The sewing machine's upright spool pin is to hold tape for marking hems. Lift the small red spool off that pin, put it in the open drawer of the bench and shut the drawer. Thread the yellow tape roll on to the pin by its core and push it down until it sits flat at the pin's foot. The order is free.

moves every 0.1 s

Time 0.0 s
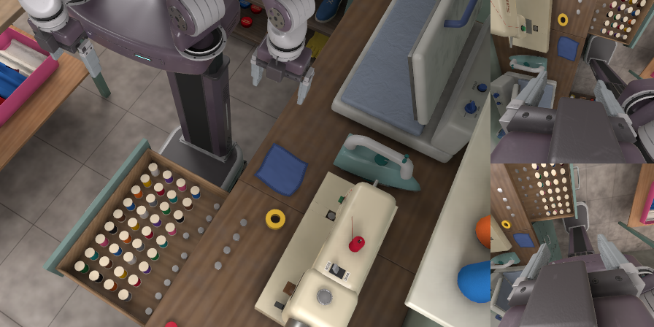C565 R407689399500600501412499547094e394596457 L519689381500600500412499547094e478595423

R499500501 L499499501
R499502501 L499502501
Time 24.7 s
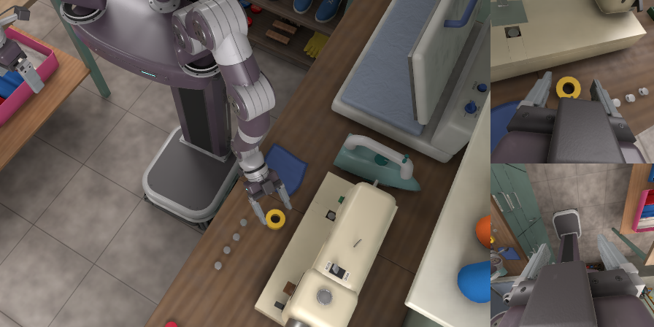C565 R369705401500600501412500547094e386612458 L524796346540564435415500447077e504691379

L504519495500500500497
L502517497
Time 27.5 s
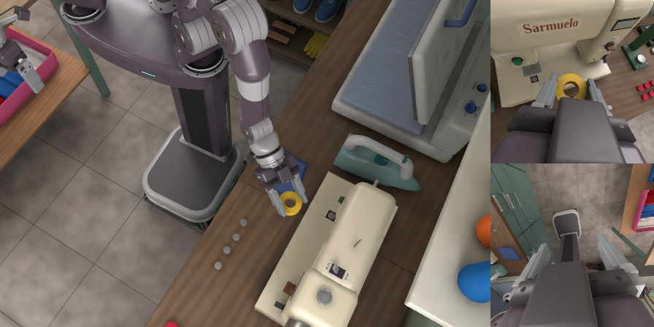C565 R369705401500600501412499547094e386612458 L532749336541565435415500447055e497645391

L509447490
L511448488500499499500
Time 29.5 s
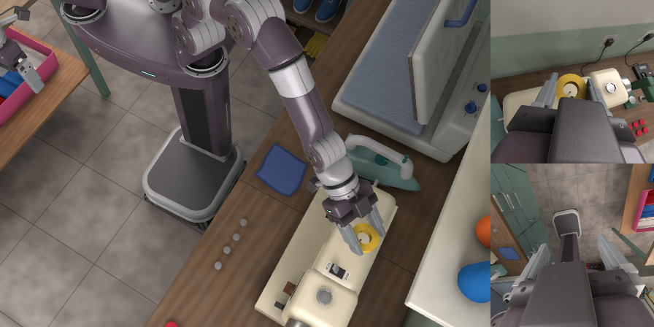C565 R369705401500600501412500547094e386612458 L566717304546564438420500441054e505640386

L500521499
L499524500500500500500
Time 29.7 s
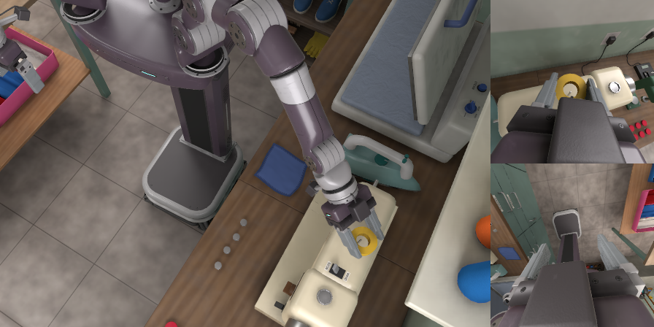C565 R369705401500600501412500547094e386612458 L566722304546564438420500441054e506643384

L499524501
L499520502
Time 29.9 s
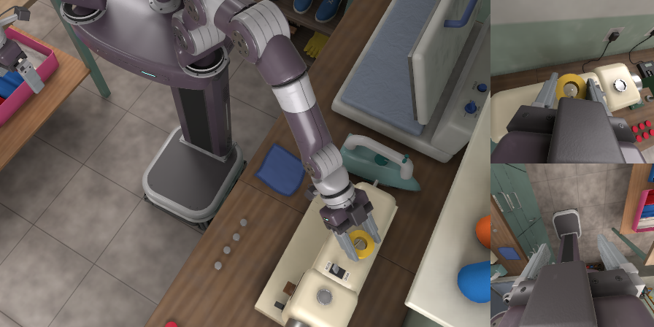C565 R369705401500600501412500547094e386612458 L566728304546564438420500441054e507646382

L499514502
L499510502
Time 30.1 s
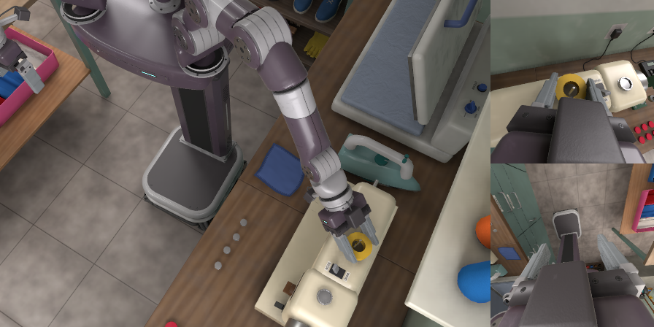C565 R369705401500600501412500547094e386612458 L566732304546564438420500441054e508648381

L499509502
L499505501
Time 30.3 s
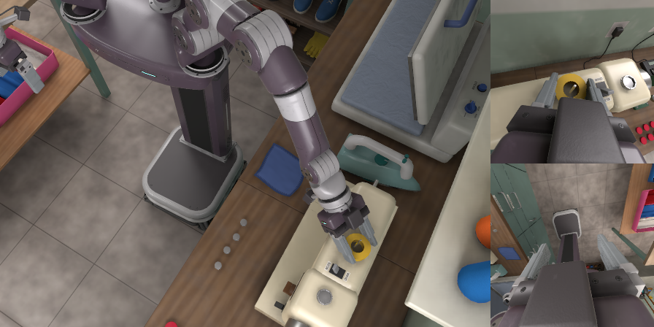C565 R369705401500600501412500547094e386612458 L566733304546564438419500441055e508649380

hold
hold
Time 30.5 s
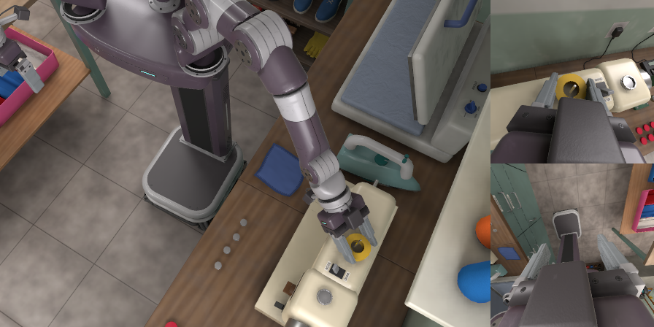C565 R369705401500600501412500547094e386612458 L566733304546564438419500441054e509649380

hold
L499501501
L499500501500500500521
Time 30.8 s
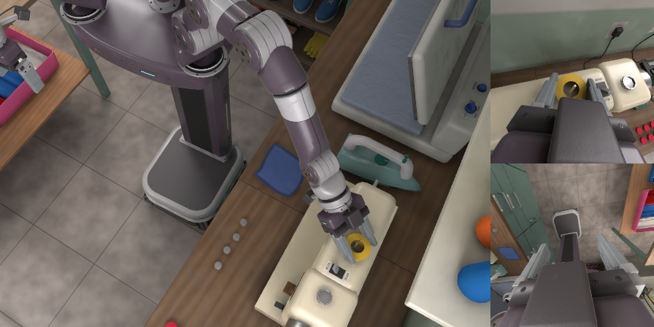C565 R369705401500600501412500547094e386612458 L566733304546564438420500441054e509649380

hold
hold
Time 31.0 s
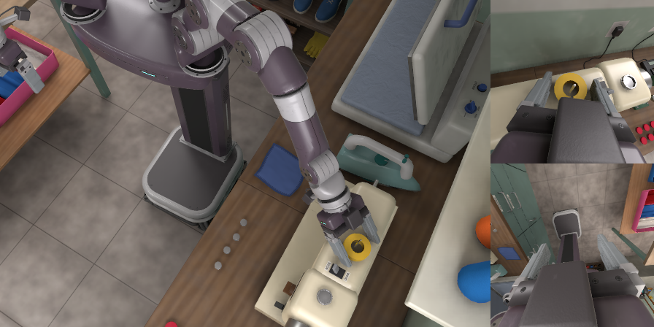C565 R369705401500600501412500547094e386612458 L565734304546564438420500441075e508649380

hold
L499497502
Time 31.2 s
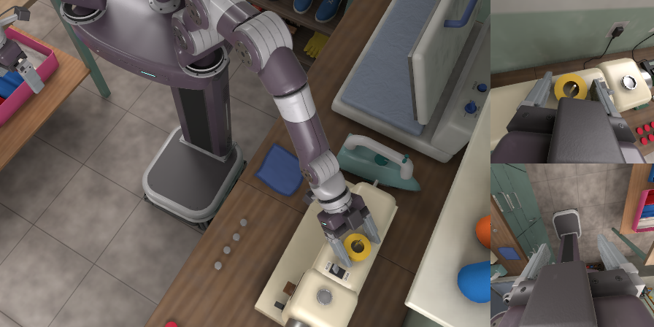C565 R369705401500600501412500547094e386612458 L566734304546564438420500441075e508649380

L497492505
L494485509500500500503
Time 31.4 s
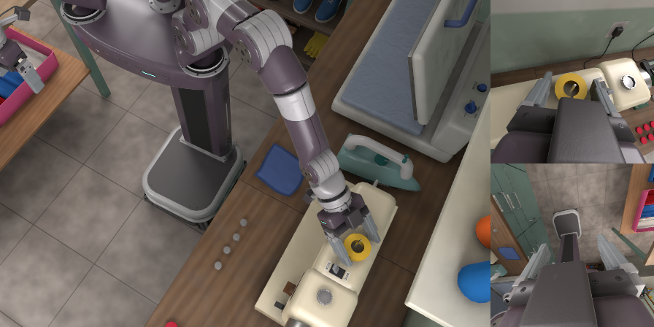C565 R369705401500600501412500547094e386612458 L565733304546564438420500441075e508648381

L489480514
L485476520500500500507
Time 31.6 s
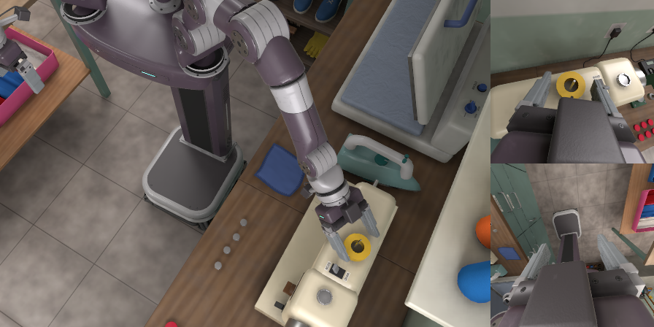C565 R369705401500600501412499547094e386612458 L563729307546564438420500441078e506644384

L480473527
L476473532500500501506
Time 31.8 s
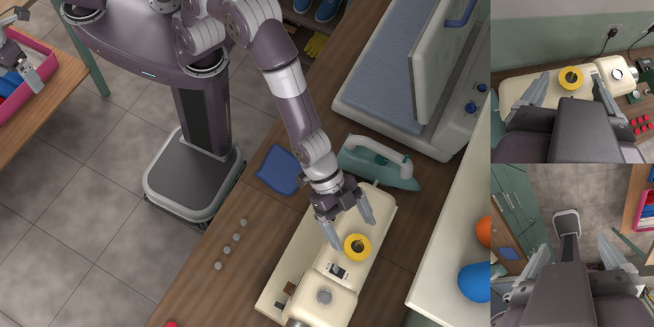C565 R369705401500600501412499547094e386612458 L559723312546564438420500441085e502638389

L476475532
L479478530
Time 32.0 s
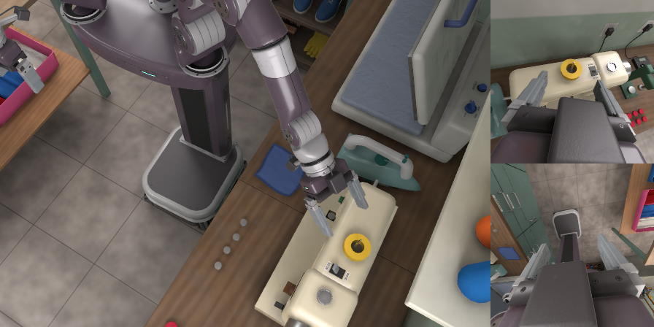C565 R369705401500600501412499547094e386612458 L554717319546564438420500441091e497632396

L484483522
L490489514
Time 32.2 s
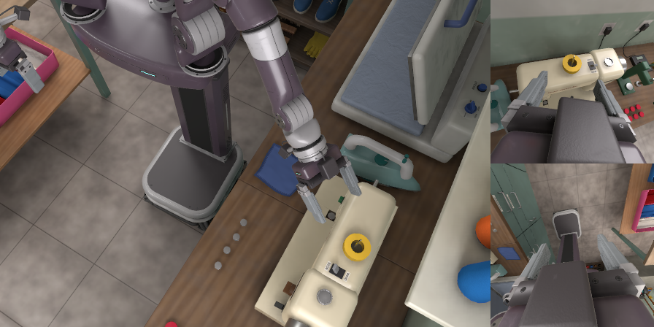C565 R369705401500600501412500547094e386612458 L550713324546564438420500441091e494629401

L495495507
hold
